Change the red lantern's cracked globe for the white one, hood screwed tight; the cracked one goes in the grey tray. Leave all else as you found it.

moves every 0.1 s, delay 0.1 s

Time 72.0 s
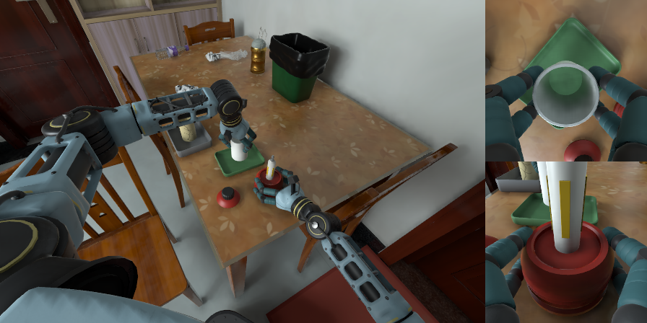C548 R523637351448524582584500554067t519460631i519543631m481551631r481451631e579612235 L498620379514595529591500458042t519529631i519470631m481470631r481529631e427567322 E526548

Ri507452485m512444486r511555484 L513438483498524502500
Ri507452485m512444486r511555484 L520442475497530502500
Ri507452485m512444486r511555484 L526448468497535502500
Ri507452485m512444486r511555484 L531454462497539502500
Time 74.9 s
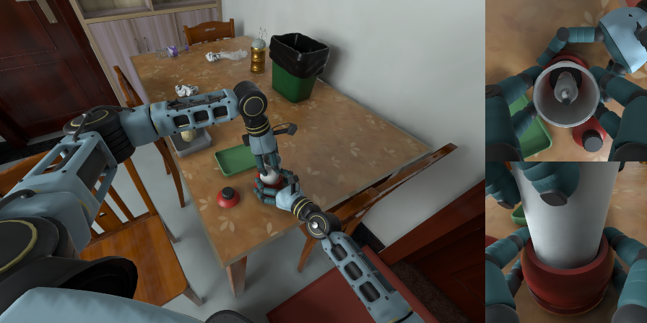C548 R523637351448524582584500554067t519460631i519543631m481551631r481451631e579612235 L522617351531595498494500400044t519530631i519470631m481469631r481530631e434568324 E526548

Ri507452485m512444486r511555484
Ri507452485m512444486r511555484
Ri507452485m512444486r511555484 Lt500496499i500507499m500507499r500493499
Ri507452485m512444486r511555484 Lt500499500i500501500m500499500r500501500
Ri507452485m512444486r511555484 Lt500502500i500498500m500498500r500502500
Ri507452485m512444486r511555484 Lt500504500i500496500m500496500r500504500
Ri507452485m512444486r511555484 Lt500511500i500490500m500490500r500510500
Ri507452485m512444486r511555484 Lt500512500i500488500m500488500r500512500
Ri507452485m512444486r511555484 Lt500508500i500492500m500492500r500508500
Ri507452485m512444486r511555484 Lt500502500m500497500
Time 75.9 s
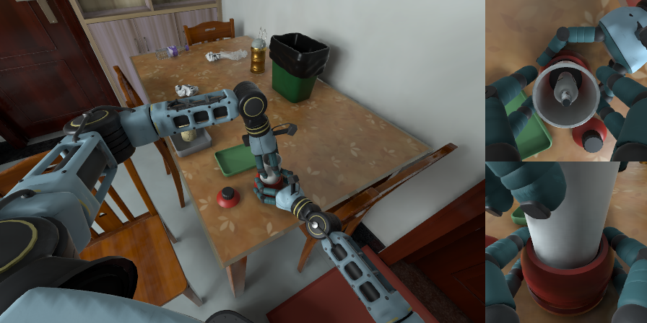C548 R523637351448524582584500554067t519460631i519543631m481551631r481451631e579612235 L522617351531595498494500400062t519540631i519461631m481461631r481538631e434568324 E526548

Ri507452485m512444486r511555484
Ri507452485m512444486r511555484
Ri507452485m512444486r511555484
Ri507452485m512444486r511555484
Ri507452485m512444486r511555484
Ri507452485m512444486r511555484
Ri507452485m512444486r511555484
Ri507452485m512444486r511555484
Ri507452485m512444486r511555484 L499493499500499500500
Ri507452485m512444486r511555484 L496480500499498501500
Ri507452485m512444486r511555484 L490467498498492502500t500488500i500512500m500512500r500488500e495483502
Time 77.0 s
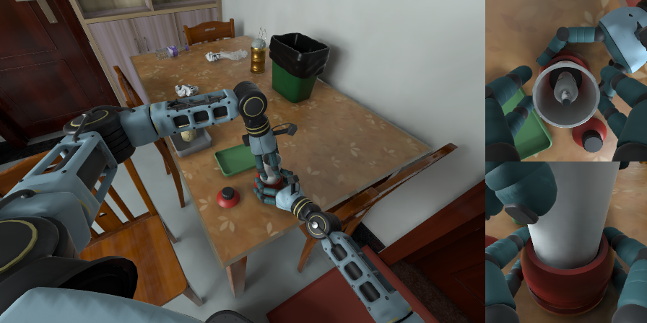C548 R523637351448524582584500554067t519460631i519543631m481551631r481451631e579612235 L522617351531595498495500400067t519542631i519458631m481458631r481542631e434568324 E526548

Ri507452485m512444486r511555484 L480460495495484505500t500496500i500505500m500505500r500494500
Ri507452485m512444486r511555484 L470469490493473507500t500496500i500504500m500503500
Ri507452485m512444486r511555484 L460489484490462510500t500495500i500505500m500505500r500495500
Ri507452485m512444486r511555484 L454508481490454512500t500495500m500505500
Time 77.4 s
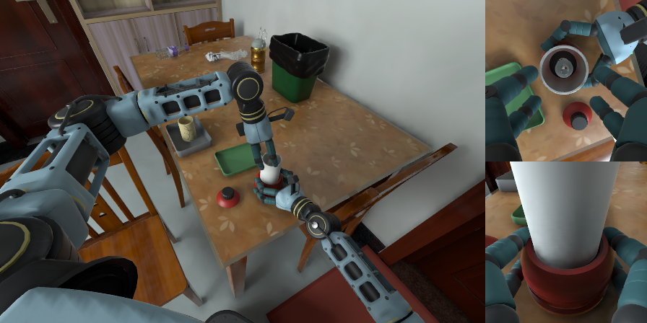C548 R523637351448524582584500554067t519460631i519543631m481551631r481451631e579612235 L516606350527596498511495401055t519536631i519464631m481464631r481535631e430563324 E526548

Ri507452485m512444486r511555484 L451519479490450514500t500496500i500505500m500505500
Ri507452485m512444486r511555484 L453524479492448514500t500497500i500505500m500505500r500495500
Ri507452485m512444486r511555484 L457530480494448514500t500493499i500510498m500510498r500490498
Ri507452485m512444486r511555484 L467533484496453512500t499500500i500501500m500501500r500499500
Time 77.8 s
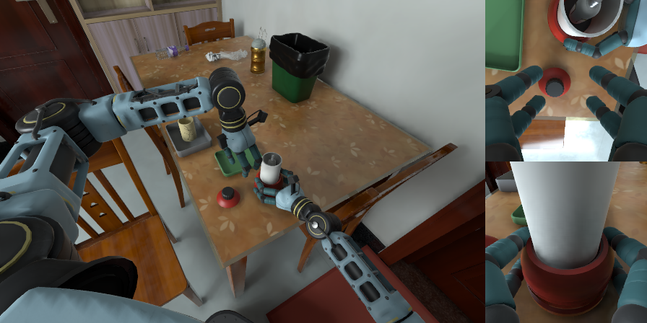C548 R523637351448524582584500554067t519460631i519543631m481551631r481451631e579612235 L500610343514599499563491423044t519530631i519469631m481469631r481530631e420562320 E526548

Ri507452485m512444486r511555484 L478534489498461510500t500502500i500498500
Ri507452485m512444486r511555484 L489526494499474507500r500504501
Ri507452485m512444486r511555484 L495516497500486504500
Ri507452485m512444486r511555484 L499506498500495502500
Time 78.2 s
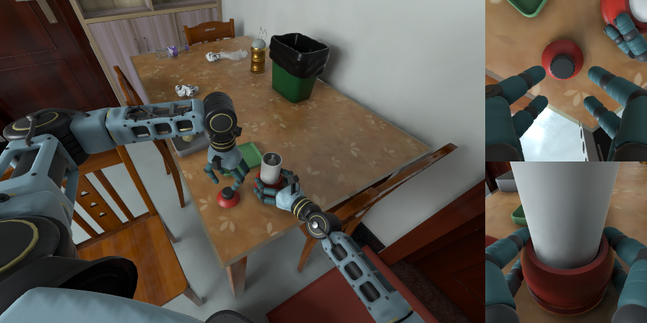C548 R523637351448524582584500554067t519460631i519543631m481551631r481451631e579612235 L490621339502600500593498462042t519530631i519471631m481471631r481529631e416565317 E526548

Ri507452485m512444486r511555484 Lr500501500
Ri507452485m512444486r511555484
Ri507452485m512444486r511555484
Ri507452485m512444486r511555484 L500505500t500497500i500504500m500505499r500495499
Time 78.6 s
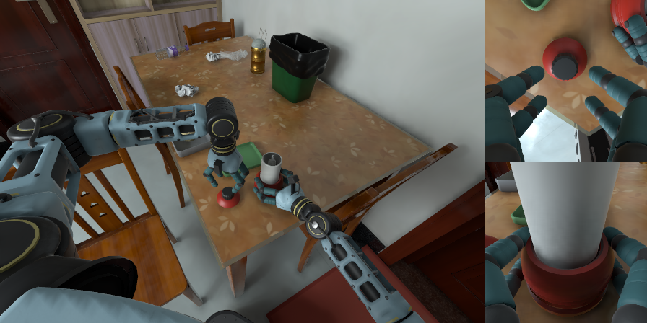C548 R523637351448524582584500554067t519460631i519543631m481551631r481451631e579612235 L490622339500600500594500467043t519530631i519470631m481471631r481530631e417566317 E526548

Ri507452485m512444486r511555484 L500515500t500488498i500518496m500519495r500481496e500501500
Ri507452485m512444486r511555484 L499526500t500495500i500508499m500509499r500492499
Ri507452485m512444486r511555484 L499532500t500501501i500497501m500496501r500503501
Ri507452485m512444486r511555484 L499531500m500491502
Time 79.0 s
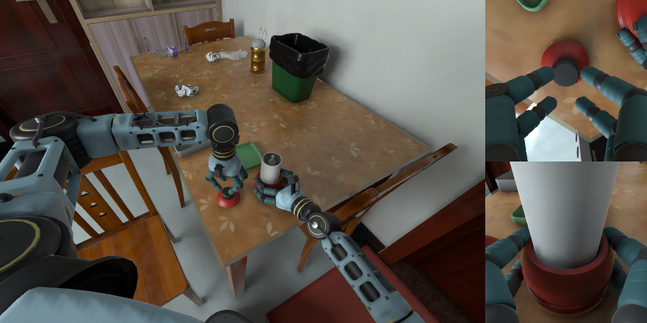C548 R523637351448524582584500554067t519460631i519543631m481551631r481451631e579612235 L490628339500600500594500467026t519523630i519481629m481482629r481519629e417566317 E526548

Ri507452485m512444486r511555484 L500526500
Ri507452485m512444486r511555484 L500517499
Ri507452485m512444486r511555484 L500509499
Ri507452485m512444486r511555484
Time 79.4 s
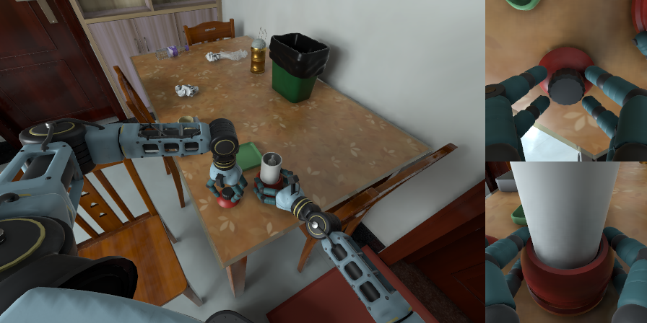C548 R523637351448524582584500554067t519460631i519543631m481551631r481451631e579612235 L489637339500600500594500466037t519526631i519473631m481474631r481526631e418569317 E526548

Ri507452485m512444486r511555484
Ri507452485m512444486r511555484 Lt500488500i500512500m500512500r500488500
Ri507452485m512444486r511555484
Ri507452485m512444486r511555484 Lt500494500i500506500m500505500r500495500
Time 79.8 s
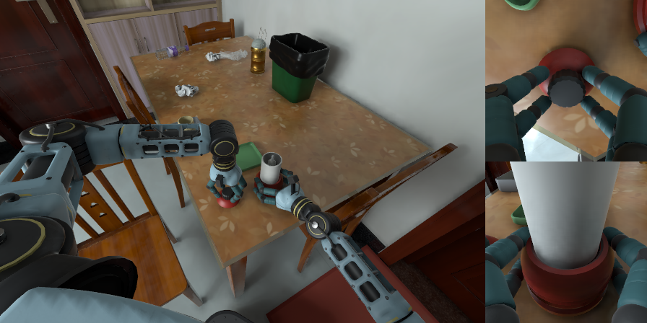C548 R523637351448524582584500554067t519460631i519543631m481551631r481451631e579612235 L489637339500600500594500466026t519520632i519478631m481479631r481521631e418570317 E526548

Ri507452485m512444486r511555484 Lt500491496i500515495m500514495r500486495
Ri507452485m512444486r511555484 Lt500479489i500531483m500532483r500469483
Ri507452485m512444486r511555484 Lt500477488i500534480m500535480r500466480
Ri507452485m512444486r511555484 Lt499481490i500531482m500532482r500469482
